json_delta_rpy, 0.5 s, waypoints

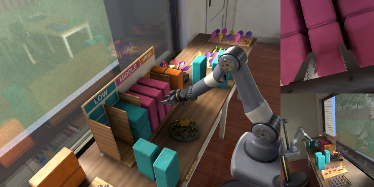R 653 -59 209, 86 0 -50, 0 100 0, 50. Base. Camera 69 848 1094, 52 -61 -60, -82 -55 -16

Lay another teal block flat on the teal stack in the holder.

{"arm": {"position": {"x": -48.8, "y": 82.3, "z": 32.8}, "rotation": {"roll": 0.1, "pitch": 13.8, "yaw": -0.6}, "grip": 0.92}, "base": {"forward": -0.1, "left": 0.1, "turn_left": 0.0}}
